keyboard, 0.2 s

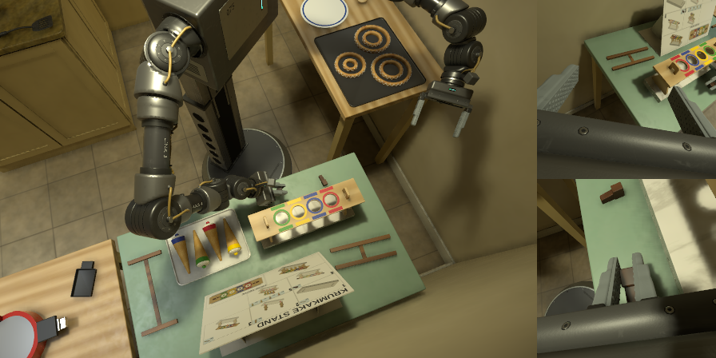R 16 1087 393, 71 67 20, 26 0 -96, 16. L 459 823 485, -30 50 -81, -94 0 35, 110. Base. Camera 1149, -3 93 37, 100 3 0

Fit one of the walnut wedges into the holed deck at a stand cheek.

R> d13 r44 w5 q1 x16
